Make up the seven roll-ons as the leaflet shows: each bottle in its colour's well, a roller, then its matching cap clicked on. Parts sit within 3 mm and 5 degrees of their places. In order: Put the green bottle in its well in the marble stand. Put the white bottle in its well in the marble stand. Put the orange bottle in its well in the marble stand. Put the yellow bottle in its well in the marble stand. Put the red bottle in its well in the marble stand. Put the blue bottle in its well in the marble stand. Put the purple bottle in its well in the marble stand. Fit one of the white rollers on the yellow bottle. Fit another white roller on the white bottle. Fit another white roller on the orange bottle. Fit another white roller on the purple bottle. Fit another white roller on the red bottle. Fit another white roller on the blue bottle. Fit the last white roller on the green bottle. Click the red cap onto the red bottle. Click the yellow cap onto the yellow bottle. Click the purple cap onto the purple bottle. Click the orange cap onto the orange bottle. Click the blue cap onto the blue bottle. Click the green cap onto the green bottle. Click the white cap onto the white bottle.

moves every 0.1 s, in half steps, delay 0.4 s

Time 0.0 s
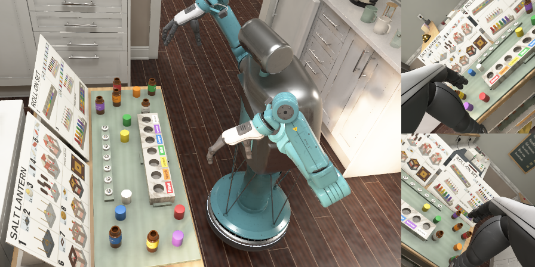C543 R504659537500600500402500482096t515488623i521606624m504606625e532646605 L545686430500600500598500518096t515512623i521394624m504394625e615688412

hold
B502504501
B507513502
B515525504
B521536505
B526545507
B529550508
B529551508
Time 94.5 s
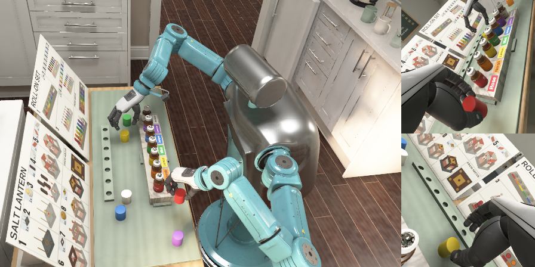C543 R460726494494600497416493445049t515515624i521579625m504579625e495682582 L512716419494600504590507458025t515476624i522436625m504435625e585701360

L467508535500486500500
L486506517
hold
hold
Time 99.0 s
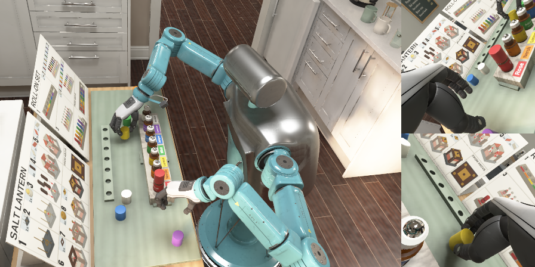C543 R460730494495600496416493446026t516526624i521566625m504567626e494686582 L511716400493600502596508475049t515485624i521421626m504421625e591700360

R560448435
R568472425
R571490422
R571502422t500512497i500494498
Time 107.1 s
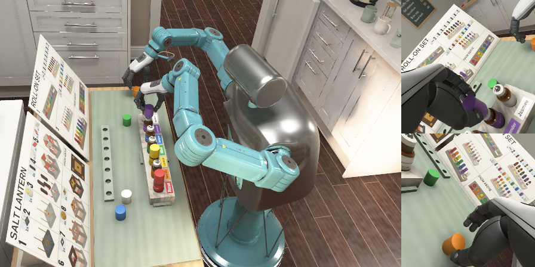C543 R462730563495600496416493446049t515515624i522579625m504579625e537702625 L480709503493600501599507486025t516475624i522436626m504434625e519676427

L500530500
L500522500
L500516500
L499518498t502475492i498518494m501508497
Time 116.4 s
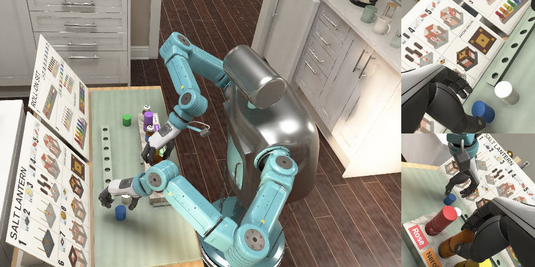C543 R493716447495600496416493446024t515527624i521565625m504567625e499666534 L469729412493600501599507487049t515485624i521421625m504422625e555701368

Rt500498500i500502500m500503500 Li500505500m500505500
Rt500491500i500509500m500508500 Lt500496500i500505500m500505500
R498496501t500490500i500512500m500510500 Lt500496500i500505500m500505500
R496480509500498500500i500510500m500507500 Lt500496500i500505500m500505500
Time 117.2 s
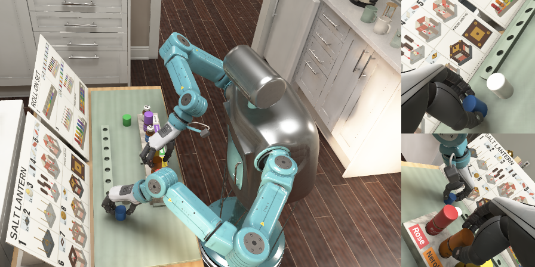C543 R493717447495600496416493446042t515518625i521574625m504576625e499666534 L469737412493600501599507487029t515477624i521432625m504433625e556704367

R451486598502482499500 L498496501
R451492598502482499500 L498476501t501485496i499511497m500506498
R451496598500480500500 L500450504
R450500599500480500500e509538603 L503422519e484464509
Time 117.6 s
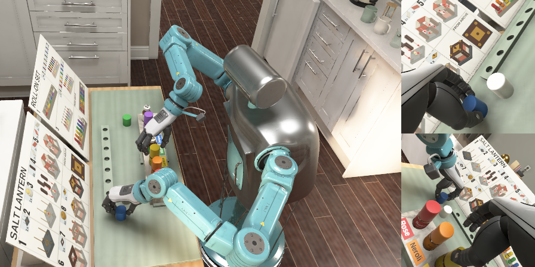C543 R488709457494600496420493440049t515515625i521579625m504579625e498664547 L469736412493600501599507487027t516476624i521434625m504434625e556704367

R450504599502482499500e517538596 L507404533e476454515
R450510599502482499500e519544588 L510404556e469452522
R451518598500482500500e521548580 L514418575e460452531
R452532595500480500500e524550572 L516438594e453454540
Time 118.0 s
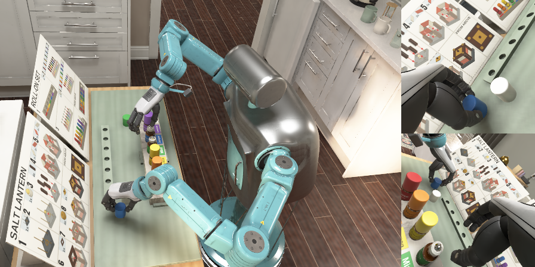C543 R478707478495600495429493429049t515515625i521579625m504579625e496672571 L469732412493600501599507487025t516474624i521434625m504434625e555702368

R454544587502480499500 L519454604
R463564573502482499500 L519472608
R472576557500482500500 L520484610
R483572535501486502500 L522494614
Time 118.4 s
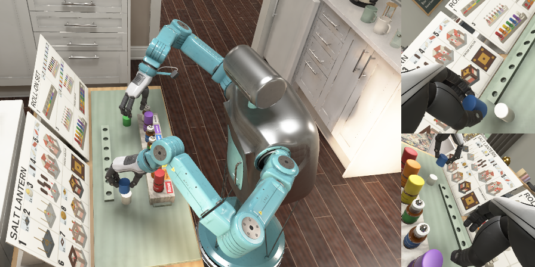C543 R468709499496600494440493421049t515515625i521579625m504579625e500681590 L471713423493600501599507487025t516475624i521434625m503435625e548693372

R491556517501492502500 L520498615e453466565
R497532504 L520502615
L522502614
R500502500 L521506612
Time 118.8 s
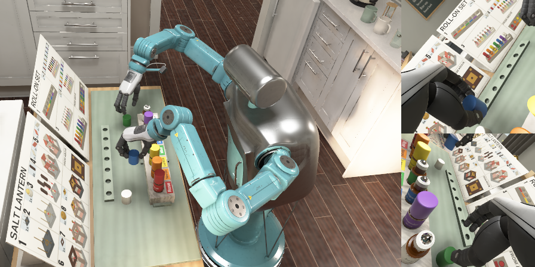C543 R460722515497600494451493413049t515515625i521579625m504579625e504692601 L475706446493600501599507487025t516475624i521434625m503435625e538685382

L518508607
L516514587
L512516562
L506512531
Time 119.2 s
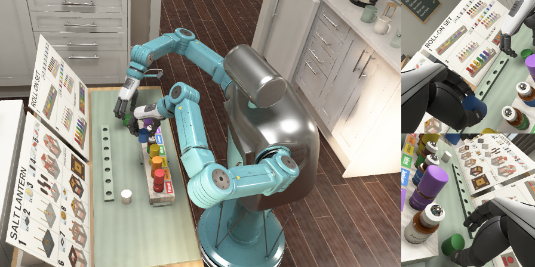C543 R459729517497600494455493411049t515515625i521579625m504579625e505696603 L480706470493600501599507487025t516475624i521434625m503435625e528679398

Lt500485496e499496503
hold
hold
hold
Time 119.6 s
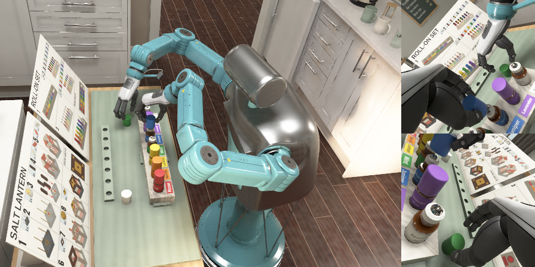C543 R459730517497600494454493411049t515515625i521579625m504579625e505696603 L483708488493600501599507487025t516475624i521434625m503435625e522676413

L499500498t501477493i499515495m501508497
L499504498t502471489i499519493m501511496
L499518498t502470489i499520493
L499532498
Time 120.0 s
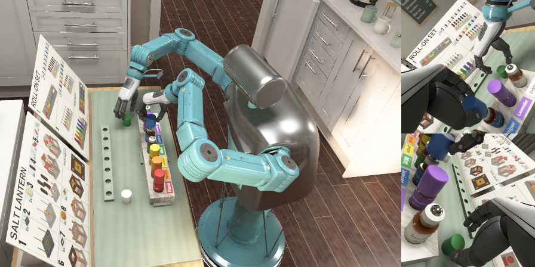C543 R459729517497600494454493411049t515515625i521579625m504579625e505696603 L484709490493600501599507487025t515475624i521434625m503434625e522676414

L500538500
L500536500
L500528500
L500522500
L500516500
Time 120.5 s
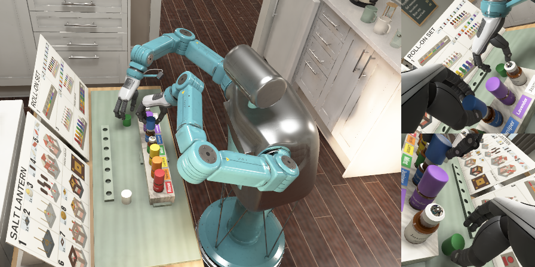C543 R459729517497600494454493411049t515515625i521579625m504579625e505696603 L483712489493600501599507487024t515474624i521435625m504435625e521678413

L500518500
hold
L500512500
L500502500
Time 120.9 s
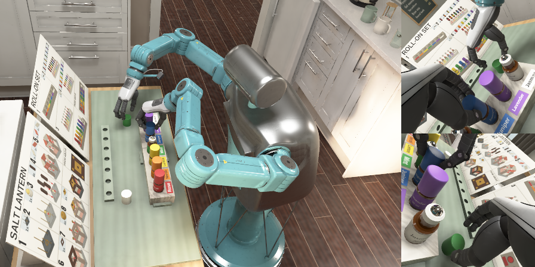C543 R459729517497600494454493411049t515515625i521579625m504579625e505696603 L483718489492600501599508487024t515473624i521435625m504434625e520681413

L500492500
L500490500
hold
hold
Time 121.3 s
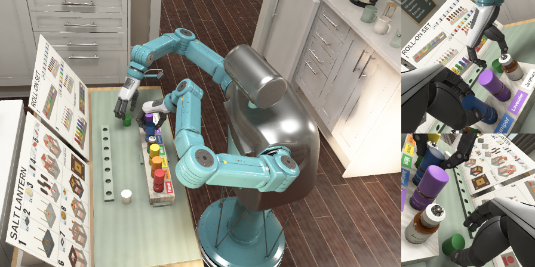C543 R459730517497600494454493411049t515515625i521579625m504579625e505696603 L484718489492600501599508487024t515473624i521435625m504434625e520681413

hold
R502516499t500503500i500497500m500497500 L500502500t501478493i500516495m501509497
R502530499t500506500i500495500m500495500 L500504500t500492498i500505499m500503499
R502534499m500495500 L500504500t500501500i500499500m500499500
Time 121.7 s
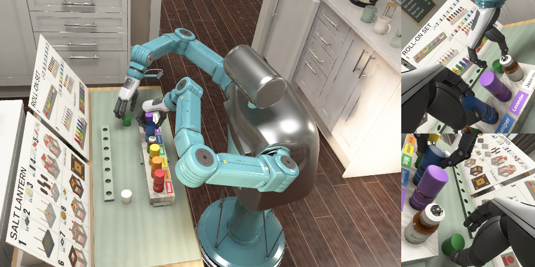C543 R459729517497600494454493411049t515515625i521579625m504579625e505696603 L484717489493600501599507487024t515473624i521434625m504434625e520680413

R500528500t500505500i500495500m500495500 L500502500t500501500m500499500
R501518502t500505500i500495500m500495500 Lt500501500i499498500m500498500
R500506500t500505500m500495500 Lt500501500i499498500m500498500
Rt500505500i500495500m500495500 Lt500505500i500494500m500494500
